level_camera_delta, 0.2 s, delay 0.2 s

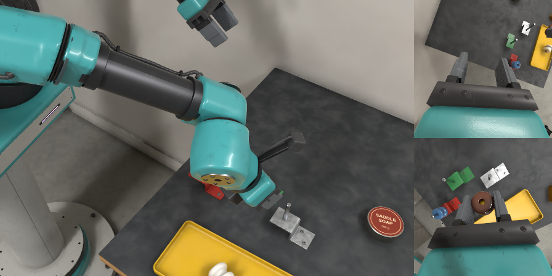R 115 623 448, 47 84 27, 51 -1 -86, 39. L 45 501 781, 66 71 -26, -38 0 -93, 56. Camera 773, 1 73 68, 100 -2 0

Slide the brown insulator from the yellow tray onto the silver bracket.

R519512507507502488461 L500500500
